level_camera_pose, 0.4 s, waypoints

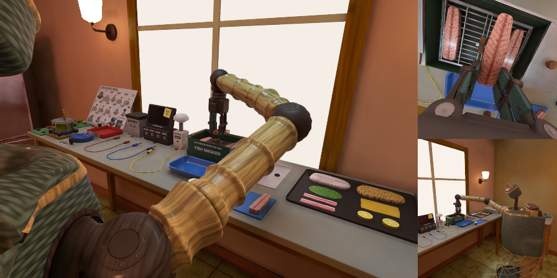R 51 313 1120, 0 100 0, 82 0 -57, 36. Camera 1335, 1 31 95, 100 -3 0
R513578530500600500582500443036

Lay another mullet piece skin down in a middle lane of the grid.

R513592530500600500583500444034
